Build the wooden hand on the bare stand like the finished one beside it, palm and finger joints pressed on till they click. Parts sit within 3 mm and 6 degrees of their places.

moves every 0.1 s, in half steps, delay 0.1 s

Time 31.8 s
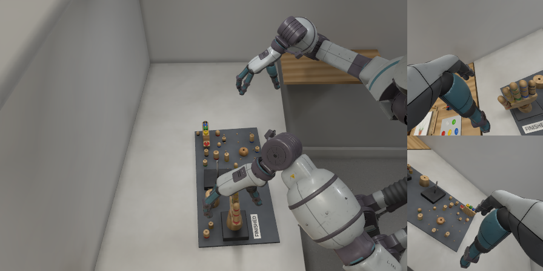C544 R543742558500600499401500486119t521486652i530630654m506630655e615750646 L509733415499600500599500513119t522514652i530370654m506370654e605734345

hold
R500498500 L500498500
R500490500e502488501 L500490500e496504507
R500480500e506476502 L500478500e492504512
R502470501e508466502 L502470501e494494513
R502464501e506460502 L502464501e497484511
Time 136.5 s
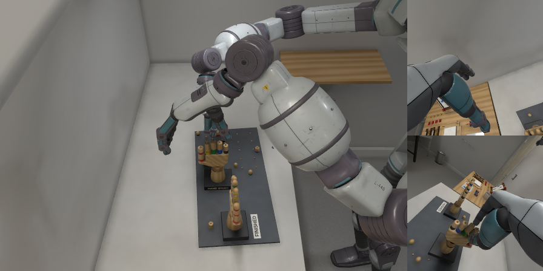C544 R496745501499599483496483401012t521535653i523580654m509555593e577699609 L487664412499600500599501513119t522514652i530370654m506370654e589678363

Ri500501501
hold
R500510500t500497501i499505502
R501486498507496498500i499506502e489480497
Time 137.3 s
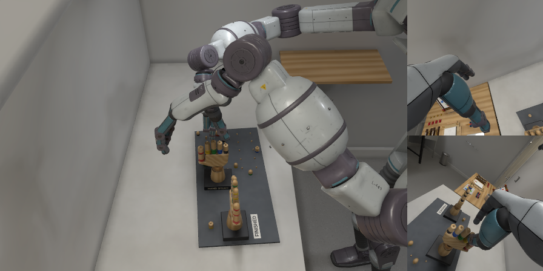C544 R495739496500599486502486401017t521533653i522585656m509555593e573696605 L486663412499600500599501513119t522514652i530370654m506370654e588677363

R489542398508474500500e447508399
R485556404506474500500e454510396
R485562410506476502500e462516395
R490568414506476502500e470520391
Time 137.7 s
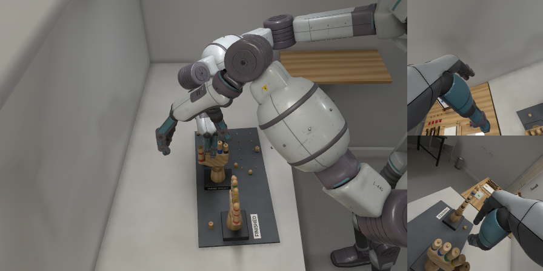C544 R494745477503600491520490403016t522533653i523583655m509555593e562697585 L486664412499600500599501513119t522514652i530370654m506370654e588678363

R494572417505476504500e475518388
R494580421505474504500e482518386
R493582425505474504500e485516383
R492588429505476504500
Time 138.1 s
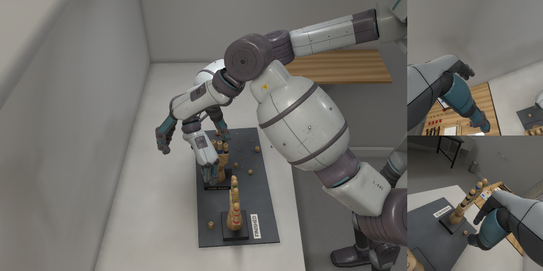C544 R492762458503600495540494409016t522533653i523583655m509555593e556702554 L486663412499600500599501513119t522514652i530370654m506370654e589677363

R492592437507476504500
R495596448507474504500
R499590462505478506500
R499576481503486505500
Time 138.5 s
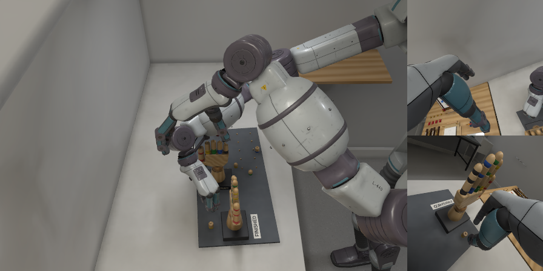C544 R490779446502600498555497416016t522533653i523583655m509555593e557705533 L486664412499600500599501513119t522514652i530370654m506370654e588677363

R497550495503492503500
R498522501
hold
R499502502
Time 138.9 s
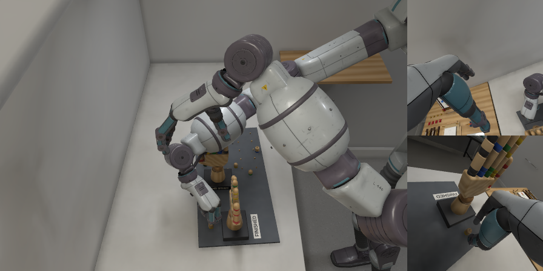C544 R490790444501600500561499421016t522533653i523584655m509555593e559706520 L486664412499600500599501513119t522514652i530370654m506370654e588677363

hold
R503506497
R509512492
R509522490i500499500
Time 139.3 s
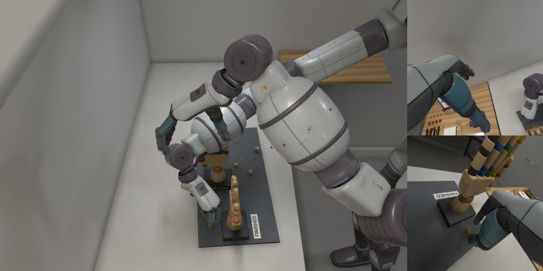C544 R490790444500600500561500421016t522533653i523583655m509555593e559706520 L486664412499600500599501513119t522514652i530370654m506370654e588677363

R504528493t500504499i501495499m500500499
R501530498t500501500i500499500m499500500
R501532498t500503500i500497500
R500526500t500502501i500497501m500500501
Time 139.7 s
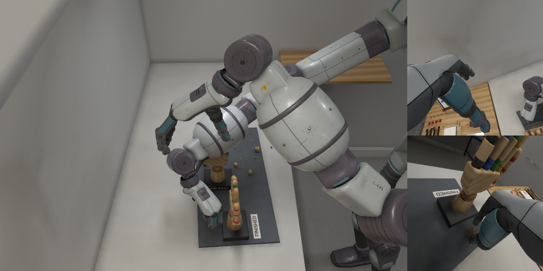C544 R491795442501600500561500421012t522535653i523581654m509555592e561708516 L486664412499600500599501513119t522514652i530370654m506370654e588677363

R501516498t500503500
R499508502t500504500i501495500
Rt500504500i501494500
Rt500504500i501494500
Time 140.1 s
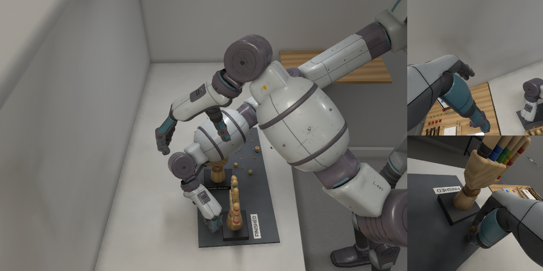C544 R491799442501600500561500421008t522538653i524577655m509554593e562708511 L486664412499600500599501513119t522514652i530370654m506370654e588677363

Rt499500500i500498500
Rt500506498i501494497m500500498
R500484500500502500500t501512496i502488495m500499496
R500456500500506500500t502514496i502487495e482496566
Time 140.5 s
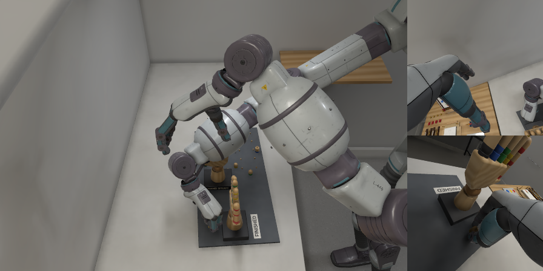C544 R492799442500600500561500421005t521539653i524574655m509555593e562708512 L486664412499600500599501513119t522514652i530370654m506370654e588677363

R497428511500512500500i502488496m500500496e476490601
R499408525498518499500t501511497m500500496e478486623
R503404540498524499500i501489497m500500496e485486633
R501400552498526499500m500500496e490480631
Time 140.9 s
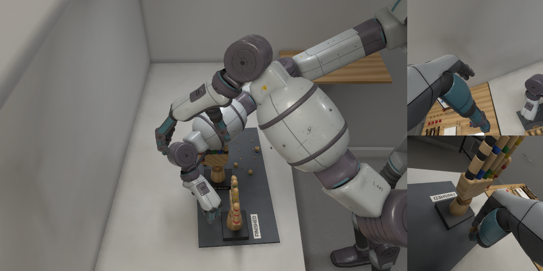C544 R491787444500600501554501416003t521541653i524573654m509554587e558707530 L486664412499600500599501513119t522514652i530370654m506370654e588678363

R499404560499528498500t502511497m500500496e497476620
R501412567497528497500e502478613
R502418571499526498500i502490497m500500496e507476611
R498418577498526499500e510472605
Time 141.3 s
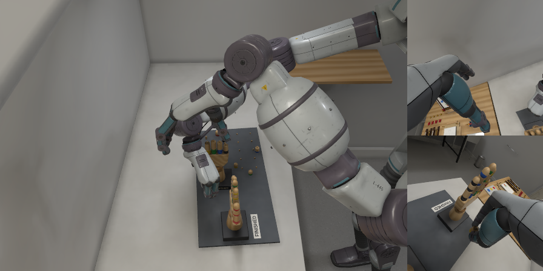C544 R491767456500600501537501407003t521540653i524573655m509554583e556702556 L486664412499600500599501513119t522514652i530370654m506370654e588678363

R499424579499526498500e516472599
R499424581499526498500m500502498e519470596
R500432584499526498500e523470592
R501438588498526499500e529472592
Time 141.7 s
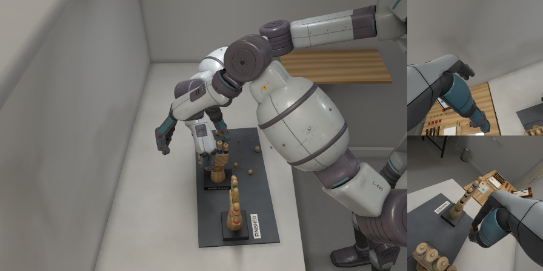C544 R491750472500600500518500402003t521541653i525573655m509555579e559696578 L486664412499600500599501513119t522514652i530370654m506370654e588677363

R499446587500524500500e531474584
R498462583501520498500e531480572
R500494563501516498500e525494549
R499518533e517506526
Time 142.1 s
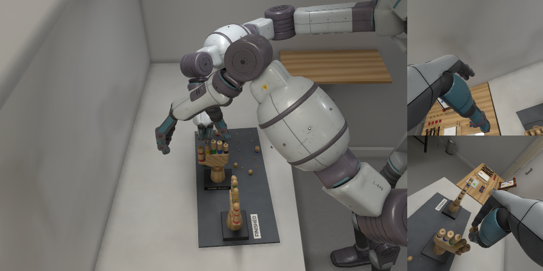C544 R491739490500600500501500400004t521541653i525573655m509556578e565690596 L486664412499600500599501513119t522514652i530370654m506370654e588678363

R498522508500504500500
hold
R501504498
hold
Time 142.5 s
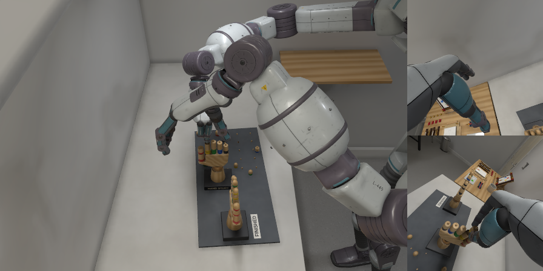C544 R491743494500600500496500400004t521541653i525573655m509556578e567692599 L486664412499600500599501513119t522514652i530370654m506370654e588678363

hold
hold
hold
R500504500
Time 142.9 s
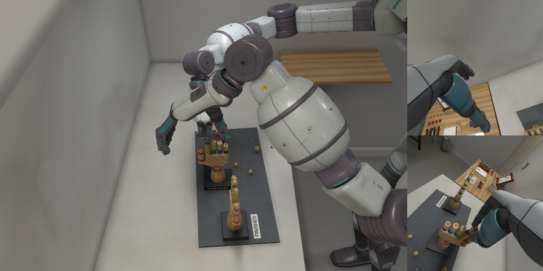C544 R491743495500600500496500400004t521541653i525573655m509556578e568692599 L486664412499600500599501513119t522514652i530370654m506370654e588677363

R502506501
R502508501
R502506501
R500508500t503510497
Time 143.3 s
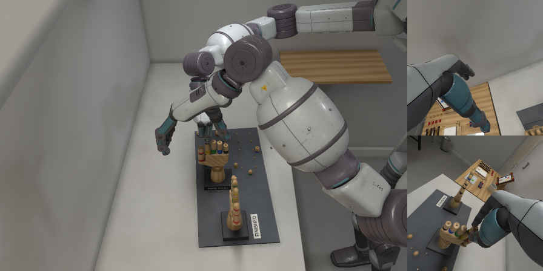C544 R491744495500600500496500400004t521541653i525573655m509556578e568692599 L486664412499600500599501513119t522514652i530370654m506370654e588678363

R500508500
R500508500
R500508500
hold
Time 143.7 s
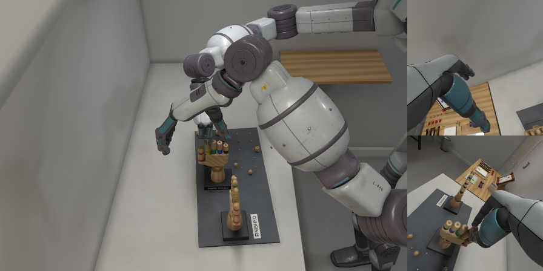C544 R491745495500600500496500400004t523541653i525573655m509556578e568693599 L486664412499600500599501513119t522514652i530370654m506370654e588678363

hold
hold
R500500500t501505499i500495499
Rt499500500i500499500
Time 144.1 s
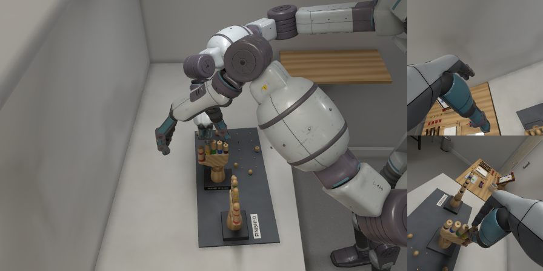C544 R491746495500600500496500400004t523541653i525573655m509556578e568693599 L486664412499600500599501513119t522514652i530370654m506370654e588677363

Rt500499500i500500499
Rt500499500i500500499
Ri500501500
Rt500499500i500501500
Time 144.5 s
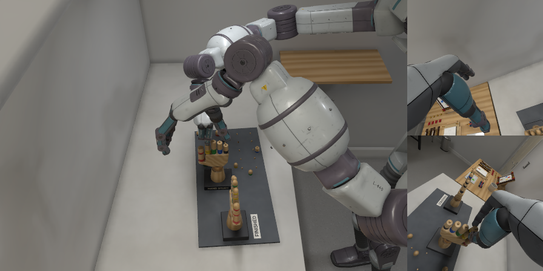C544 R491746495500600500496500400007t522539653i524575655m509556578e568693599 L486664412499600500599501513119t522514652i530370654m506370654e588677363

Rt500497500i500503500
hold
Ri499503500m500500502
Rt499500500i499502500m500499507
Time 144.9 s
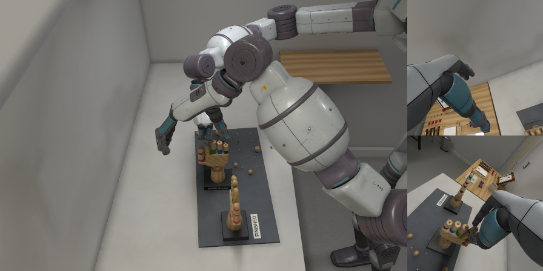C544 R491746495500600500496500400011t522536653i524578655m509556578e568693599 L486664412499600500599501513119t522514652i530370654m506370654e588677363

Rt500501500m500499505
Ri500501500m500499508
Rm500501505
Rm500502505
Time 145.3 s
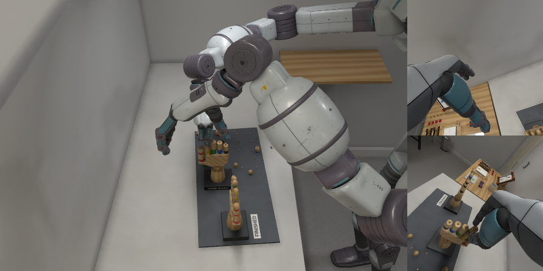C544 R491746495500600500496500400010t522537653i523580655m509555587e568693599 L486664412499600500599501513119t522514652i530370654m506370654e588677363

R499488502498500499500m500500503
R499464504t500499500m500500502
R500454513492500500500m500499502
R501466525485500502500
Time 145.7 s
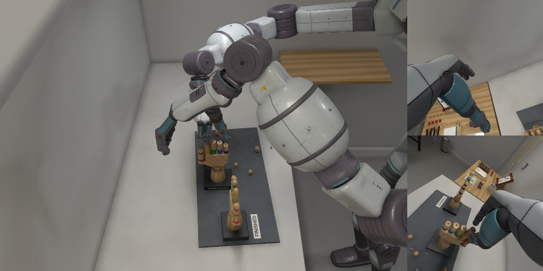C544 R491741495500600499497499400011t522537653i523580655m509556591e568692599 L486664412499600500599501513119t522514652i530370654m506370654e588678363

R500492534481500501500m500499502
R498504529483500501500
R497510518487500500500
R498512506e506504508
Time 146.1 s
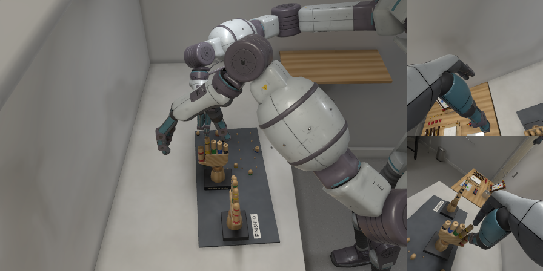C544 R491739500499599487496487401011t522536653i523580655m509554593e572694605 L486664412499600500599501513119t522514652i530370654m506370654e588678363

R500514500
R501512498
R502516501
R501520502
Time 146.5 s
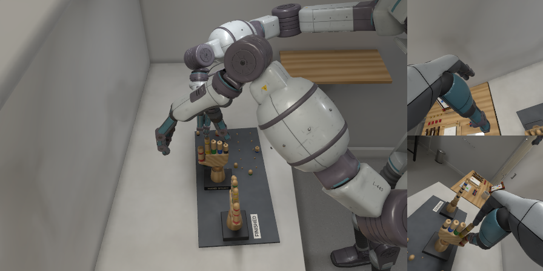C544 R491741500499599485497485401011t522536653i523579654m509554593e573695606 L486664412499600500599501513119t522514652i530370654m506370654e588677363

R501522502
hold
Ri500500501
hold
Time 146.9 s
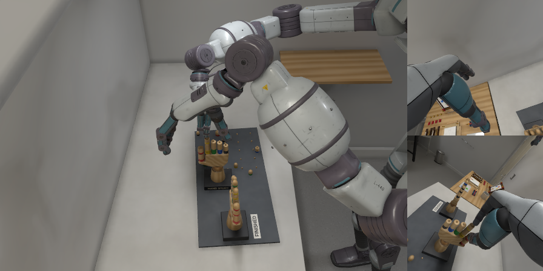C544 R491741500499599484496484401011t522536653i523580654m509554593e574696606 L486664412499600500599501513119t522514652i530370654m506370654e588678363

hold
R501500502
R502486509
R505492531504500499500
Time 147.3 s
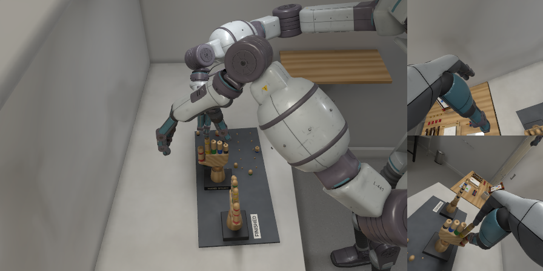C544 R491740501500599485496485401011t522536653i523581656m509554593e574696607 L486664412500600500599500513119t522514652i530370654m506370654e588678363

R511508555504500499500
R517536576506500500500e532498539
R516556586506500500500e537502542
R515568588506500500500
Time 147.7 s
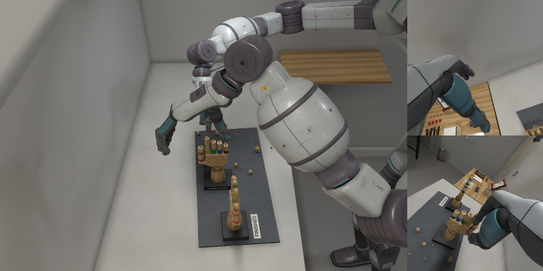C544 R493744513499599488496488401011t522536653i523580655m509554593e578695612 L486664412499600500599501513119t522514652i530370654m506370654e588678363

R514578586507500498500
R513576581507500498500
R513574581506500500500
R515578582506500500500e532508526
